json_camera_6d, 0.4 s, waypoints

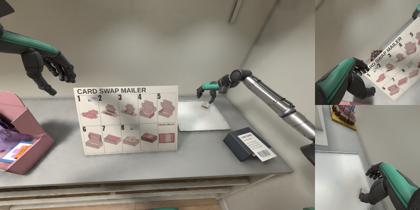R 284 -36 636, 8 67 74, -69 -50 53, 56, tips 15 11 124, 21 83 125, 4 83 125, -12 84 121, -28 86 109. L -275 -60 302, -2 75 66, -10 65 -75, 51, tips 15 -14 124, 21 -80 125, 4 -81 125, -13 -81 122, -28 -83 109. Base. Head -6 33. Camera 492, 1 -75 -66
{"right": {"position": [0.284, -0.036, 0.636], "rotation": [-0.723, 0.551, -0.418, -0.686, -0.499, 0.529], "gripper": 0.056, "thumb": [0.015, 0.011, 0.124], "index": [0.021, 0.083, 0.125], "middle": [0.004, 0.083, 0.125], "ring": [-0.012, 0.084, 0.121], "little": [-0.028, 0.086, 0.109]}, "left": {"position": [-0.275, -0.060, 0.302], "rotation": [0.995, 0.085, -0.061, -0.102, 0.652, -0.751], "gripper": 0.051, "thumb": [0.015, -0.014, 0.124], "index": [0.021, -0.080, 0.125], "middle": [0.004, -0.081, 0.125], "ring": [-0.013, -0.081, 0.122], "little": [-0.028, -0.083, 0.109]}, "base": [0.000, 0.000, 0.000], "head": [-0.102, 0.579]}

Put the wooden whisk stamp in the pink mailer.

{"right": {"position": [0.330, -0.055, 0.679], "rotation": [-0.572, 0.695, -0.436, -0.810, -0.395, 0.433], "gripper": 0.057, "thumb": [0.015, 0.011, 0.125], "index": [0.021, 0.083, 0.125], "middle": [0.004, 0.082, 0.125], "ring": [-0.012, 0.084, 0.121], "little": [-0.028, 0.086, 0.109]}, "left": {"position": [-0.275, -0.060, 0.302], "rotation": [0.995, 0.085, -0.061, -0.102, 0.652, -0.751], "gripper": 0.052, "thumb": [0.015, -0.014, 0.124], "index": [0.021, -0.080, 0.125], "middle": [0.004, -0.081, 0.125], "ring": [-0.013, -0.080, 0.122], "little": [-0.028, -0.083, 0.109]}, "base": [0.000, 0.000, 0.000], "head": [-0.099, 0.579]}
